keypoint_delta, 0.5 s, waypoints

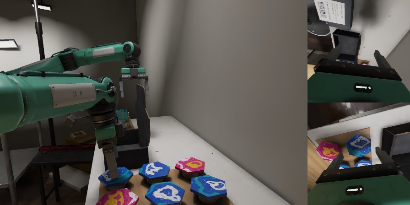R -121 261 521, 14 99 4, -19 -1 98, 104. L -93 118 910, 4 98 -20, 98 0 22, 104. Base. Camera 345, -1 17 99, 100 3 0

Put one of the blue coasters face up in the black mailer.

R500537502499499499503499500 L500500500 B500500500
